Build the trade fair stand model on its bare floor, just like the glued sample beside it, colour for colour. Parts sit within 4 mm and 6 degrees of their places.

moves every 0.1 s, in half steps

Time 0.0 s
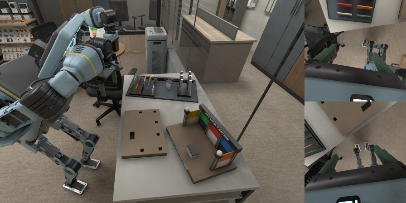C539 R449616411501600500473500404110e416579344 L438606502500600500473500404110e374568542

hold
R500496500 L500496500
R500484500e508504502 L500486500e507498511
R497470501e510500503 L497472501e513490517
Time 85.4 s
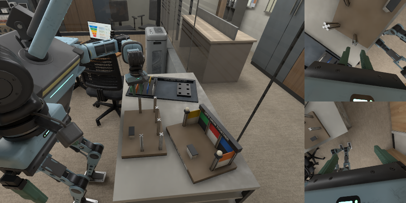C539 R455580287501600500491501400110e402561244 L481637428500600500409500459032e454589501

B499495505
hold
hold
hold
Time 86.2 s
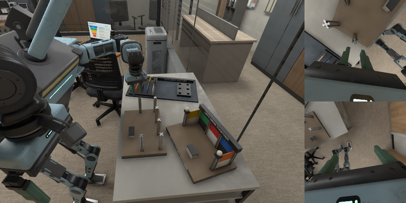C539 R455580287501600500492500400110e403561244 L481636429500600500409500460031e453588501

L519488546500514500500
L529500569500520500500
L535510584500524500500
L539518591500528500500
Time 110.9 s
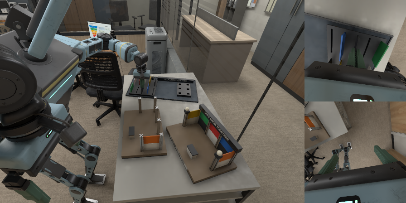C539 R455580287501600500492500400110e403561244 L485664486500600500401500515003e419593523

hold
hold
L500486500
L501468498
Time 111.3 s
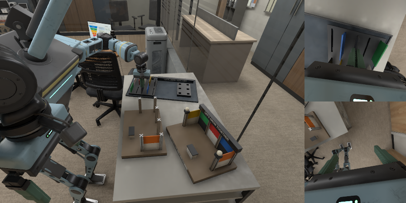C539 R455580287501600500492500400110e403561244 L485662486500600500401500514003e419593523

L504450486
L505438468501498503500
L512434444501496503500
L518440424500496500500e553488478
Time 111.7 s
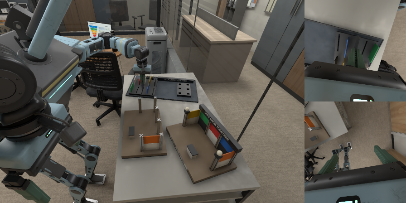C539 R455580287501600500492500400110e403561244 L487649477499600501401499512003e422591522

L520448412500496500500
L520452409500494500500
L521460407
L522464406500496500500
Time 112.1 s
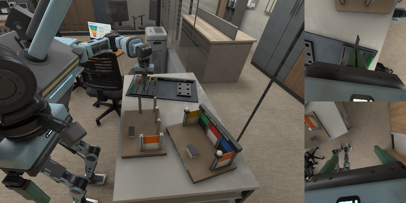C539 R455580287501600500492500400110e403561244 L491639457499600501400499509003e436589515

L523466404500494500500
L524468402500494500500e572484438
L525470401500494500500
L522472401500494500500
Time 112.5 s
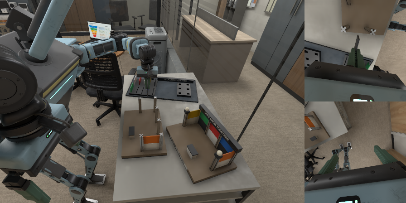C539 R455580287501600500491500400110e403561244 L496632436499600501400499504003e452587501

L522474401498494499500
L522478401498496499500
L523480400500496500500e550486418
L523480400500494500500e545478410
